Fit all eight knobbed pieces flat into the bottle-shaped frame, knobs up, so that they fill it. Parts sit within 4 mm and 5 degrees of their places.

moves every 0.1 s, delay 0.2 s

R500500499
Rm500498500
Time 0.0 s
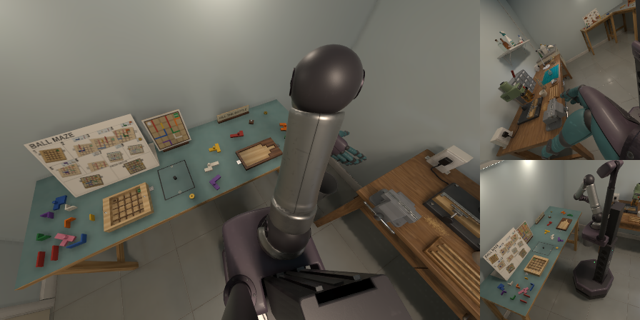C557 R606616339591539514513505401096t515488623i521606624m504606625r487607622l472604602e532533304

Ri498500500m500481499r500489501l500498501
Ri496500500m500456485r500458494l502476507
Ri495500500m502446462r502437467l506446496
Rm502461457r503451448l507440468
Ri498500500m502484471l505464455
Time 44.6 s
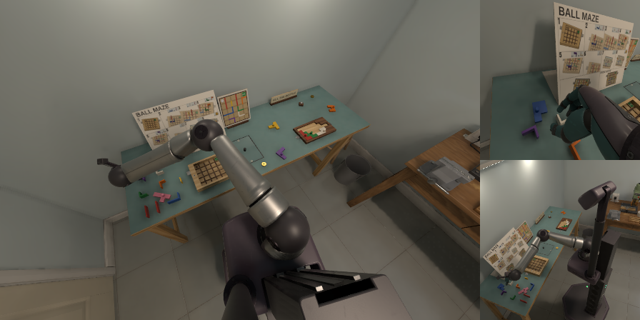C557 R381670344463592512530500595013t515527625i515567625m506544574r490540566l478539560e475591329

hold
R497504506
R493509513
R488514521
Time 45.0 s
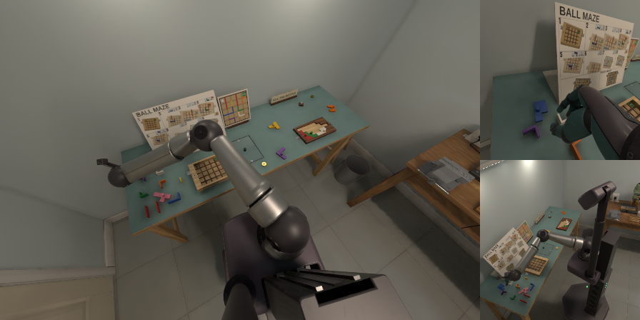C557 R381670344463592512530500595013t515527625i515567625m506544574r490540566l478539560e475592329

R486516524
R487515522
R490512517
R495506511501501501500
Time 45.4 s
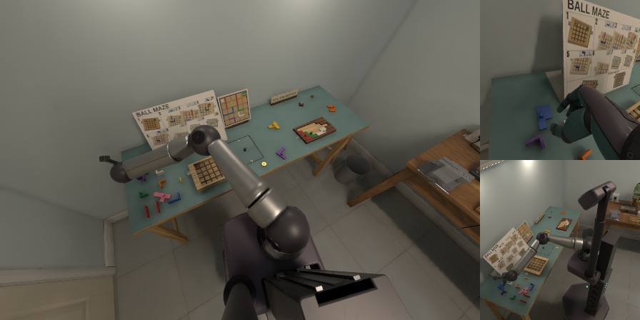C557 R377675351463592511530500595013t515527625i515567625m506544574r490540566l478539560e473596328

hold
R500500501
R501499499500500500500
R501499499
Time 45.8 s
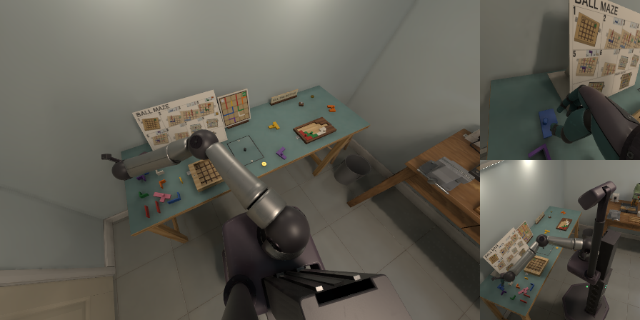C557 R375678355463592512531500595013t515527625i515567625m506544574r490540566l478539560e471600327

hold
R500500500
R496506500
R491513501500501500500
R489518501
R489520502
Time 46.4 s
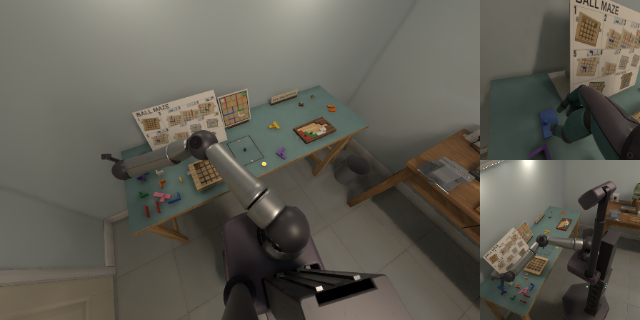C557 R374679355463592512531500595013t515527625i515567625m506544574r490540566l478539560e470601326

R492517502
R495513501
R498508500
hold
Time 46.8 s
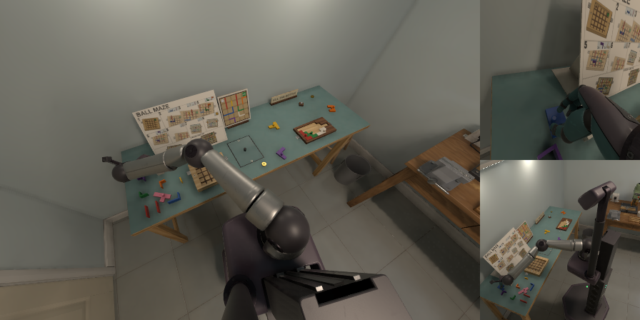C557 R370685356463592512532500595013t515527625i515567625m506544574r490540566l478539560e466607323

hold
Rt500506500i500496500
hold
Rt500506500i500495500
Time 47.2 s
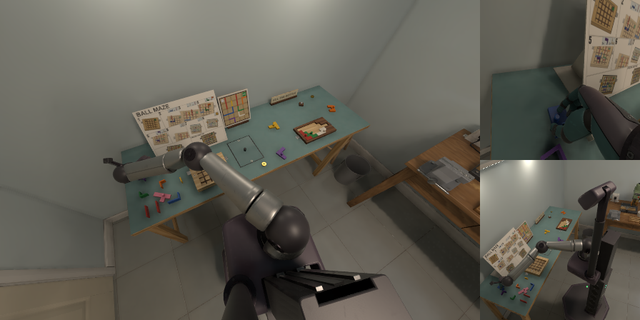C557 R369688356463592512532500595013t515527625i515567625m506544574r490540566l478539560e465609322

Rt499505500i500495500
Rt500505500i501495500
Rt500505500i501495500
Rt500504499i500496499
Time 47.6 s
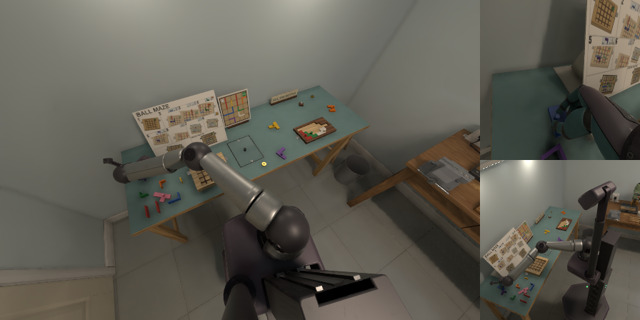C557 R369688356463592512532500595003t515534625i515561626m506544574r490540566l478539560e465609322

Rt501507497i501492497m500499497r500500497l501501498
Ri501493497m500500497
Rt501510497i501491498m500500497r500500497l501500497
Rm500500497r500500497l500500498
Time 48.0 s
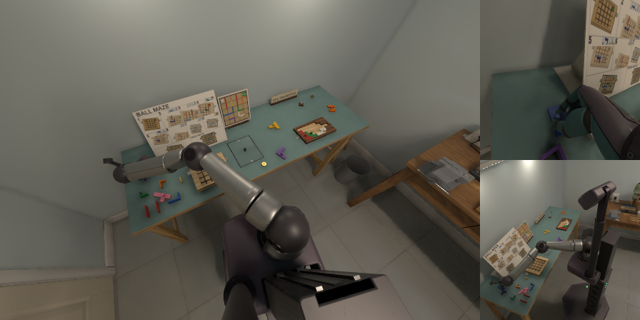C557 R369688356463592512532500595001t515536625i516560626m506544573r490540565l479539559e465609322

Rm500500497r500500497l500500498
Rm500500497r500500497l500500498
hold
R501497500m500500497r500501498l500501498
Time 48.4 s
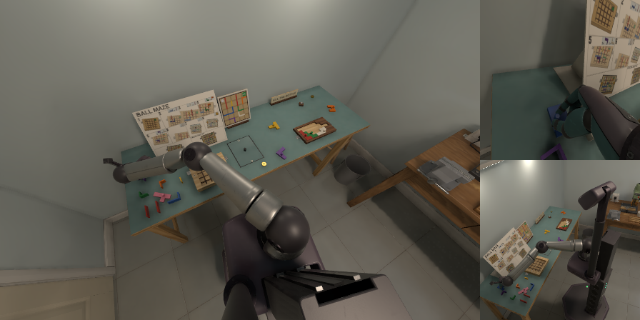C557 R369688356463592512532500595001t515536625i516559626m507544568r490540561l479540555e465609322

R501487500
R503474499
R513460496500502500500m500500499r499501499l500501499
R526454493500504500500
R546462488500506500500
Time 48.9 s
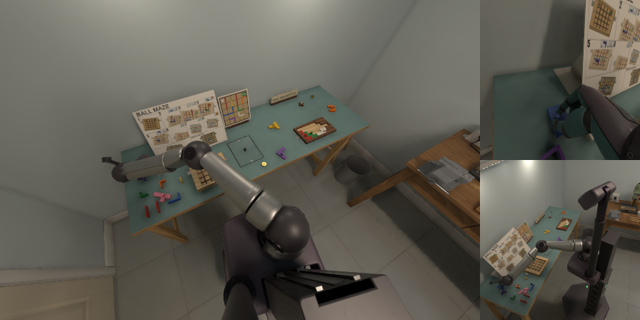C557 R369684356463592512532500595001t515536625i516559626m507544566r491541559l479540553e465607322

R562476483500507500500e539463527
R573490480500509500500e541469526
R576496479500510500500e541474523
R577499479500511500500
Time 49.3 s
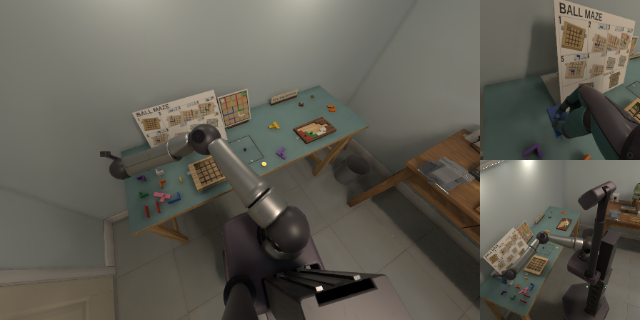C557 R382671353464592515537500593001t515536625i516559626m507544565r490541558l478541553e475594329

R578500480500512499500
R578500483500512499500
R579500487499513499500
R579500493499514500500e540485512
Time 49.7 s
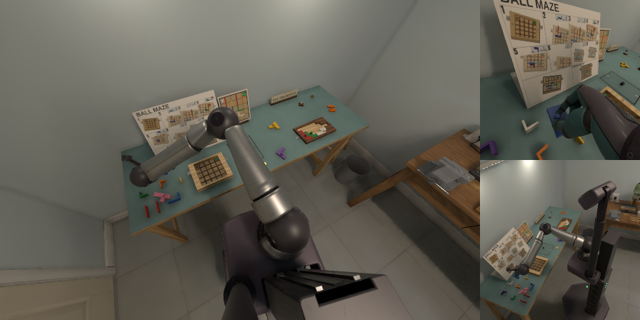C557 R408670346465592519548500587001t515536625i516559626m507544565r490541558l478541553e489584336

R579500499500514500500e543487512
R579500505500515500500e546488511
R578500510500515499500e548487508
R577500515499516499500e551487506
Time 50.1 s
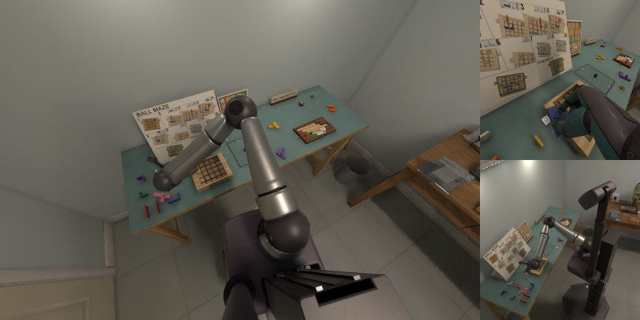C557 R435671343468592524561500579001t515536625i516559626m507544565r490541558l478541553e503578341

R576500519499515499500e555487503
R575500523500516500500e555487499
R573500526500516500500e556487496
R572499529500516500500e554487491
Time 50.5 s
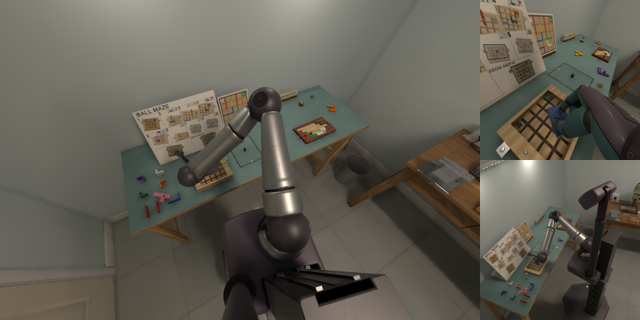C557 R461671348474592529575500567001t515536625i516559626m507544565r490541558l478541553e520573343

R571499532500516499500e554488489
R570499535500516499500e552490486
R568499536500516500500e549491484
R567499538500516500500e545493484
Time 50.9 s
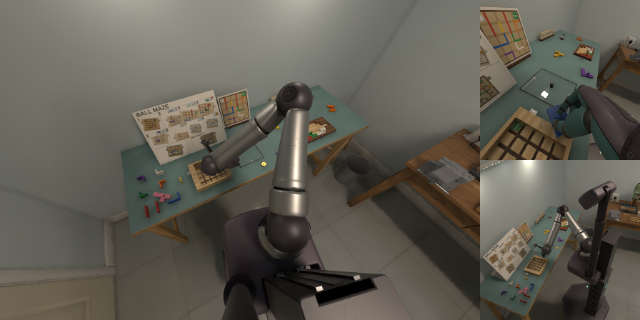C557 R487671359480592534586500551001t515536625i516559626m507544565r490541558l478541553e540569340

R566499540500516500500e540493483
R565500541500516500500e536497485
R565500542501516500500e532500486
R565499542501515500500e528504488
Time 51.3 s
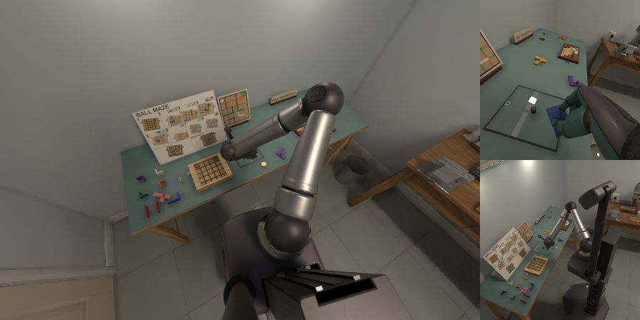C557 R510671372487592536594500534001t515536625i516559626m507544565r490541558l478541553e556566335

R565499542500515499500e525505490
R564499541500514500500e522507492
R564499542500514500500e520510495
R564499542501514500500t502508498i502491497r500501499e518512497
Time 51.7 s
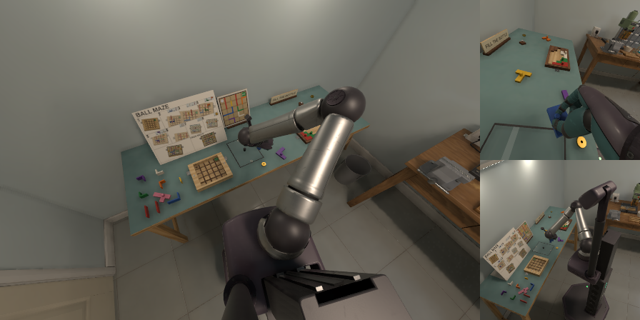C557 R533671387494592538599500516001t515536625i516559626m507544565r490541558l478541553e567566330

R565499542501513499500e515515500
R564499542501513499500e513518502
R564499542500512500500
R564499542500511500500
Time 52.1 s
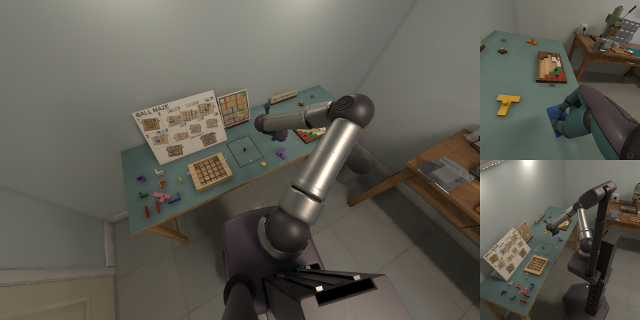C557 R555671402500592539600500499001t515535625i516559626m507544565r490542557l478541553e573570329

R564499542500510500500
R563500541501510499500
R561503540501509499500
R552511535501507499500
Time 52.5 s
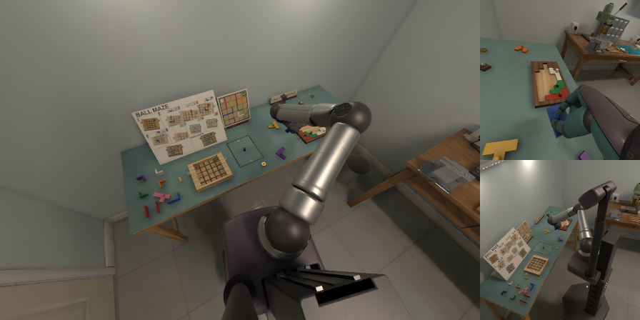C557 R578671417505592538599500485001t516535625i516559626m507544565r490542557l478541552e577578331

R542519527501505500500
R525525516501503500500
R511526507
R501518501
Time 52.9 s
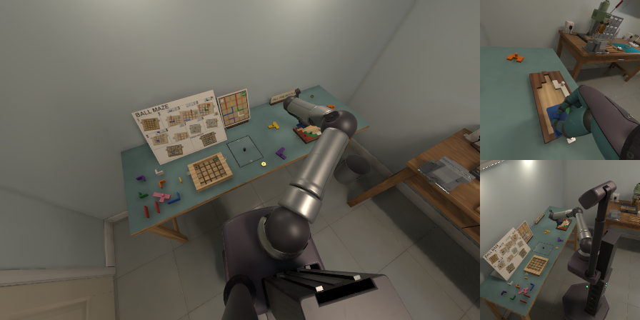C557 R598674430509592537597500476001t516535625i516559626m507544565r490542557l478541552e576590336

R499509499
hold
hold
hold
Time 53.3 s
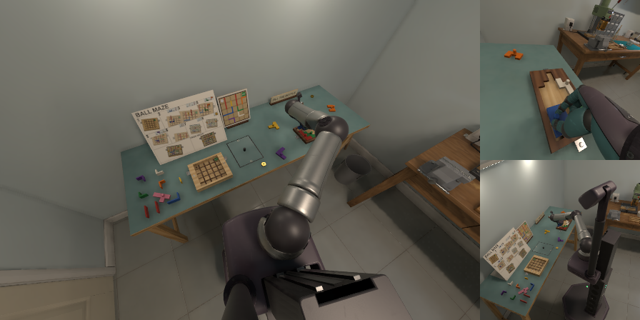C557 R601681432510592538597500474001t516535625i516559626m507544565r490542557l478541552e575596338

hold
hold
R498499499
hold
R498499499
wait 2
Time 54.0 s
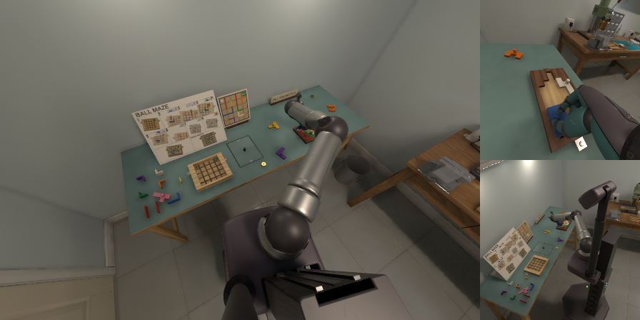C557 R600682432510592538597500475001t516535625i516559626m507544565r490542557l478541552e575597338

R499499498499501499500
R499500498498503498500
hold
R498501499499502498500
R500501499499501499500
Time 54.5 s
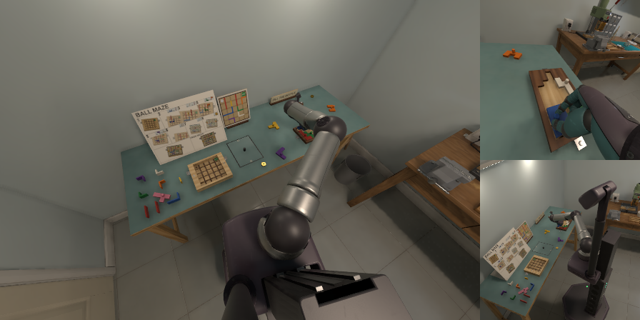C557 R600682432512592536596499473001t516535625i516559626m507544565r490542557l478541552e574597339

R499503499
R500504499
R499505499
R500504499
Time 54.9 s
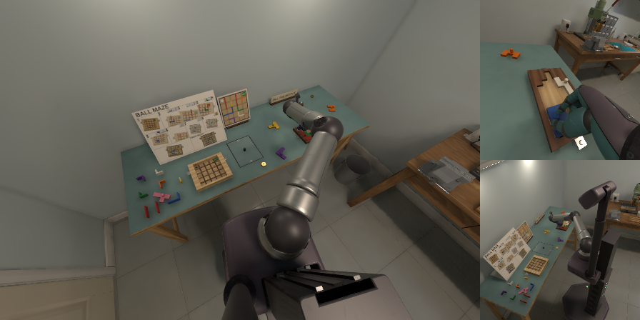C557 R600683432513593535596497472001t516535625i516559626m507544565r490542557l478541552e573598340

hold
hold
hold
R498499499
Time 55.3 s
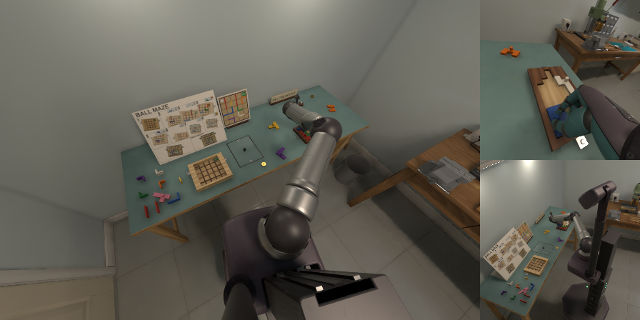C557 R600685432513593535596497472001t516535625i516559626m507544565r490542557l478541552e573600340

R497500499501499500500
R496501499
R497501499
R498501499
R498502499t501507498i500493498
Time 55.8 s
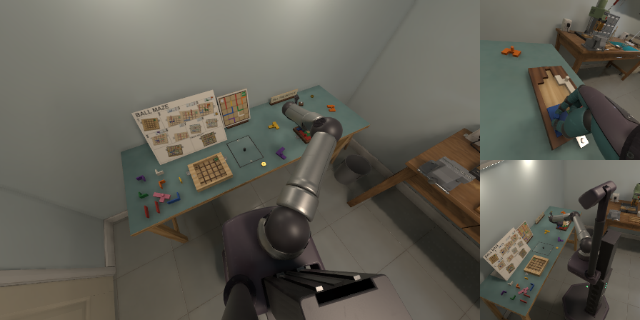C557 R600685432513592536596497472001t516536625i516559626m507544565r490542557l478541552e573599340

Rt500502499i500497499
Rt500498500i500501500
Rt500496500i500502500
Rt500494500i500504499
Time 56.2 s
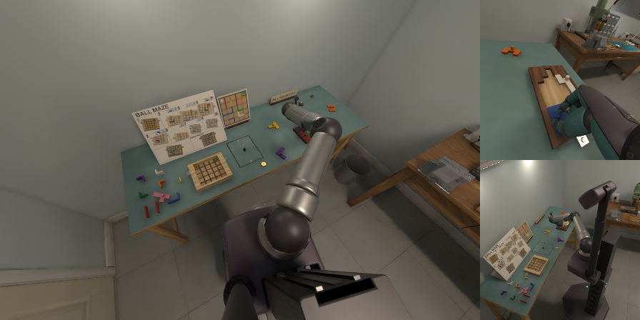C557 R599686432513592536596497472001t515536625i516560626m507544565r490542557l478541552e573600340

Rt500494500i500505499m500499503r500499504l500498502
Ri499504499m500498504l500499504
Rt500499500i499500500m500500507
Rr500500502l500500503
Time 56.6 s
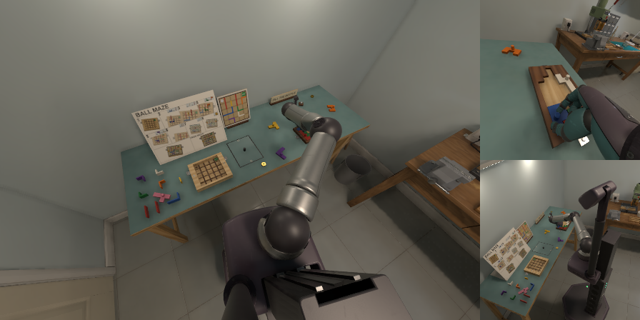C557 R599686432513592536596498472010t515529625i516565625m507543567r490541559l478540554e573600340

Rr500500502
R500499499m499500502r500500502
Rr500500502l501500501
Rr500500502l501500501
Rm500500501r500500502
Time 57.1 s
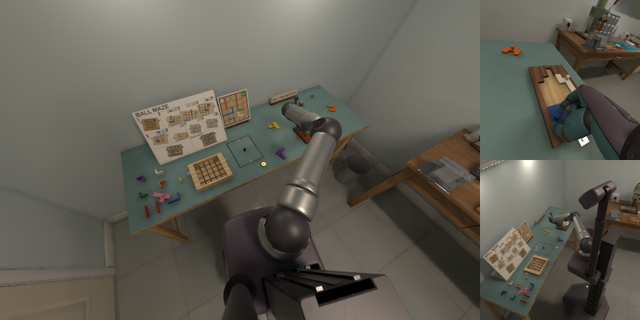C557 R599686432513592536596497472010t515529625i515565625m506543573r490541564l478540558e573600340

R499497499t500498500i500502500l500499501
R499486499r500499501
R496473497500499500500
R484463490500494500500
R469461481500489500500e512455480
